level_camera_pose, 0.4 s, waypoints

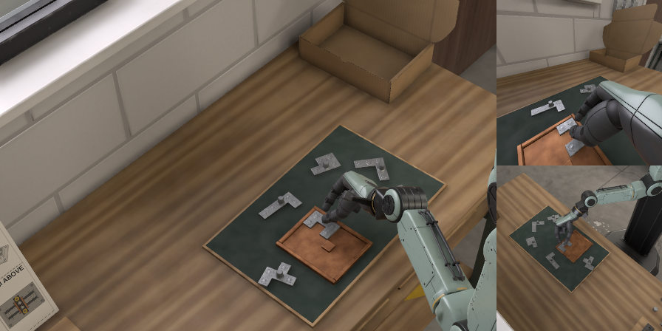R 104 1428 1132, -57 82 3, 8 2 100, 4, tips 21 40 149, 21 73 150, 8 54 76, -14 52 68. Base. Camera 1479, -4 74 67, 100 5 0
R526857533443582503508502600004t500500500i500500500m500500500r500500500 B500500500

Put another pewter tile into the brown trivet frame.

R533852540447582520537501593010t499496500i499504500m499498511r500498509
